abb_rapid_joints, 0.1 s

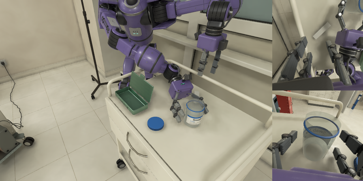R joints 122 2 -100 54 11 -49 -75, 751 381 768, 85 42 -33, 44 -90 0, 108. L joints 127 105 -88 100 103 -88 72, 563 428 885, 0 0 -100, 77 -64 0, 50. Torso joints 253. Camera 1271 258 1259, -79 -18 -59, -20 98 -4
T_ROB_R: MoveAbsJ [121.9,2.5,-100.0,54.1,10.6,-48.6,-75.4], vmax, fine, tool0;
T_ROB_R: g_MoveTo 107.9;
T_ROB_L: MoveAbsJ [127.4,105.3,-88.4,100.0,103.4,-87.8,72.2], vmax, fine, tool0;
T_ROB_L: g_MoveTo 50.1;
Set_torso [252.8];

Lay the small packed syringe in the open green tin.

T_ROB_R: MoveAbsJ [123.1,4.5,-99.5,58.9,11.2,-51.3,-75.6], vmax, fine, tool0;
T_ROB_R: g_MoveTo 115.9;
